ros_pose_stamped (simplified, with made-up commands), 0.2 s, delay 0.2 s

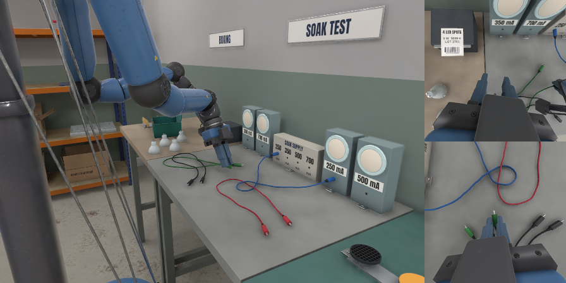R 462 -19 40, 13 -41 -90, -95 -31 0, 10. L 497 220 134, 47 -11 -87, -23 -97 0, 34. Base. Camera 11 -802 392, 43 85 -29, 89 -46 -2
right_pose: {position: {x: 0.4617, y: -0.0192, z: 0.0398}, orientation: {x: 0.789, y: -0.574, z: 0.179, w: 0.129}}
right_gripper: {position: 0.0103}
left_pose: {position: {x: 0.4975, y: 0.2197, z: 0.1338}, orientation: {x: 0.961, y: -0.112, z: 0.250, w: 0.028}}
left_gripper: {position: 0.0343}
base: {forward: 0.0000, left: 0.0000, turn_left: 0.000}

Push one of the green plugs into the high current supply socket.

right_pose: {position: {x: 0.4880, y: -0.0542, z: 0.0688}, orientation: {x: 0.862, y: -0.457, z: 0.193, w: 0.105}}
right_gripper: {position: 0.0000}
left_pose: {position: {x: 0.5004, y: 0.1888, z: 0.1210}, orientation: {x: 0.956, y: -0.151, z: 0.248, w: 0.039}}
base: {forward: 0.0001, left: 0.0000, turn_left: 0.000}
